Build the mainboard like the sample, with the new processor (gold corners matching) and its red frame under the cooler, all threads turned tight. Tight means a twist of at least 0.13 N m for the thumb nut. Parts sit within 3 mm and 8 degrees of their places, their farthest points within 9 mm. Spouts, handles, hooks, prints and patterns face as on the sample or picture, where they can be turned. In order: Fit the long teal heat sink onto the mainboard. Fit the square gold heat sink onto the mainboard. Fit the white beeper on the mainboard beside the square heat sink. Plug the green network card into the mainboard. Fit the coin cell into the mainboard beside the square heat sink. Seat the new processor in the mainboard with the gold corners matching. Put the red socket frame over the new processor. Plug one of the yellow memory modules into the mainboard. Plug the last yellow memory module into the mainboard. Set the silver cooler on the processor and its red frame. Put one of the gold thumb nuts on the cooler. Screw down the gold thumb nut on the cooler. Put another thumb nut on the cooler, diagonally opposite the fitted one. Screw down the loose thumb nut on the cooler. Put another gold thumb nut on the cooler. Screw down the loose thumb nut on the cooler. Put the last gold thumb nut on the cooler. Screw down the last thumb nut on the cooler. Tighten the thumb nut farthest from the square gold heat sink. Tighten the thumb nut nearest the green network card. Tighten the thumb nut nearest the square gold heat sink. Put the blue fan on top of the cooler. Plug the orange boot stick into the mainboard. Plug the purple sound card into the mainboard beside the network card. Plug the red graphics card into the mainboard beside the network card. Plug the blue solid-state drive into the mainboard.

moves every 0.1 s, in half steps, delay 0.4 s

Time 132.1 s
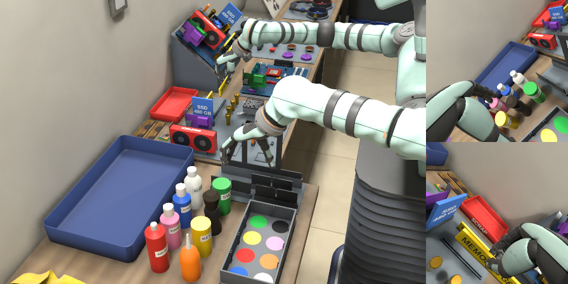C536 R504685592499600499406500534001t513533604i517546605m504547605e592658618 L512655440506600498594494466080t513510603i518411604m503410605e591609388

R595500562
R595500562497500500500
R595500562
R595500562496500499500
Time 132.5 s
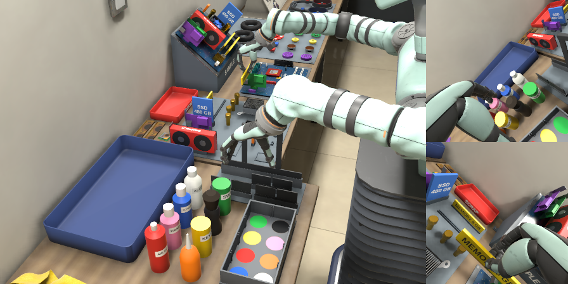C536 R523683605498600497406499534001t513532604i517545605m504546604e612656632 L512654440506600498594494466080t513510603i518411604m503410605e591609388

R595500562
R595500562497500500500
R593502558497500500500
R584514550e543352442
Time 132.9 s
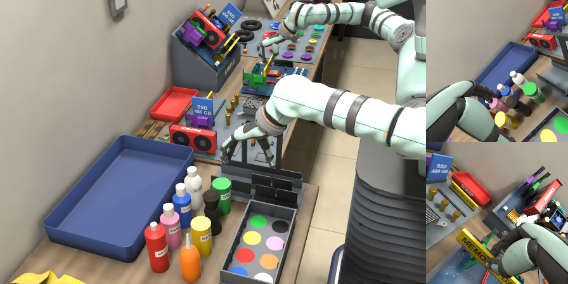C536 R544684619497600495406499534001t513532604i517545605m504546604e637649639 L512654440506600498594494466080t513510603i518411604m503410605e591609388

R571530544497500500500
R547544534
R524556518
R510548506
